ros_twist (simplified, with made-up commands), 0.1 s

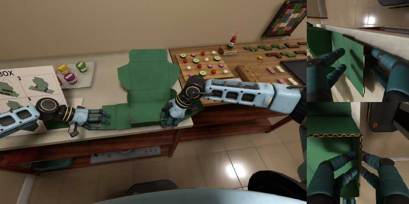R 393 -102 61, -6 39 -92, -100 -2 6, 0, tips 18 -9 129, 19 4 129, -19 6 130, -19 -6 130. L 436 188 39, 1 -72 -69, -2 69 -72, 47, tips 19 32 131, 19 -32 131, -19 -32 131, -19 32 131. Base. Head -7 55. Camera 125 -9 604, 57 -7 -82, -13 -99 0

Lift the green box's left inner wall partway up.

right_twist: {linear: {x: 0.005, y: 0.004, z: -0.013}, angular: {x: 0.00, y: 0.00, z: 0.00}}
right_gripper: {position: 0.000}
right_thumb: {thumb_x: 0.000, thumb_y: 0.000, thumb_z: 0.000}
right_index: {index_x: 0.000, index_y: 0.000, index_z: 0.000}
right_middle: {middle_x: 0.000, middle_y: 0.000, middle_z: 0.000}
right_ring: {ring_x: 0.000, ring_y: 0.000, ring_z: 0.000}
left_twist: {linear: {x: -0.004, y: -0.051, z: 0.079}, angular: {x: 0.11, y: -0.01, z: 0.00}}
left_gripper: {position: 0.047}
left_thumb: {thumb_x: 0.000, thumb_y: 0.000, thumb_z: 0.000}
left_index: {index_x: 0.000, index_y: 0.000, index_z: 0.000}
left_middle: {middle_x: 0.000, middle_y: 0.000, middle_z: 0.000}
left_ring: {ring_x: 0.000, ring_y: 0.000, ring_z: 0.000}
cmd_vel: {linear: {x: 0.000, y: 0.000}, angular: {z: 0.00}}
head: {pan: 0.00, tilt: 0.00}
